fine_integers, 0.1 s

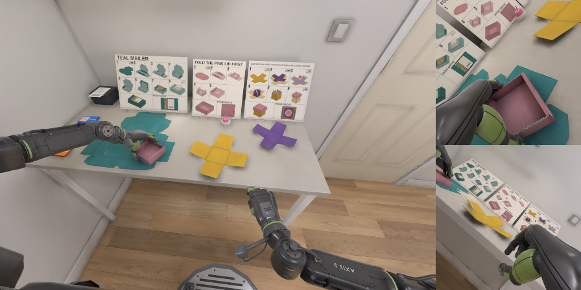R 378 -76 825, 56 16 -81, 79 21 58, 8, tips 15 31 124, 16 63 125, 7 44 74, -10 40 66, -21 39 59. L 561 387 817, 0 0 -100, -91 41 0, 96, tips 15 3 124, 21 -111 121, 4 -107 125, -12 -108 121, -29 -100 105. Base. Head 6 46. Camera 102 9 1372, 69 7 -72, 10 -99 0
37803,-7565,82486,16338,21322,6937,803,1499,3060,12414,1555,6324,12485,665,4401,7444,-955,4039,6577,-2085,3912,5936,56119,38688,81726,-17080,26334,43,9600,1534,328,12424,2083,-11052,12073,422,-10740,12506,-1238,-10835,12109,-2911,-10021,10464,0,0,0,1029,8027

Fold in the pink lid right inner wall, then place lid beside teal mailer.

37821,-7560,82471,16347,21325,6943,832,1509,3062,12411,1540,6330,12487,662,4407,7460,-959,4023,6497,-2147,3919,5889,56106,38726,81698,-17078,26333,81,9600,1576,585,12475,2083,-11521,11819,423,-11192,12246,-1238,-11189,11850,-2863,-10470,10163,-1,-8,0,1024,8028
